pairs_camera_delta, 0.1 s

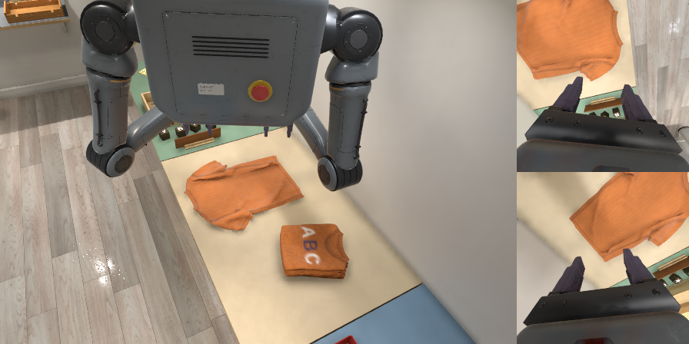R 68 -142 1254, -4 70 71, -100 -3 -3, 71. L -212 -151 1245, -4 70 71, -100 -3 -3, 70. Base. Camera 1861, 5 -70 -71

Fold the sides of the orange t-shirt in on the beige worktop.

R: position x=-1 y=+0 z=+0 rotation rx=+0.0 ry=-0.1 rz=+0.1 | L: position x=-1 y=+0 z=+0 rotation rx=+0.0 ry=-0.1 rz=+0.1 | base forward=+4 left=-13 turn_left=+2.1
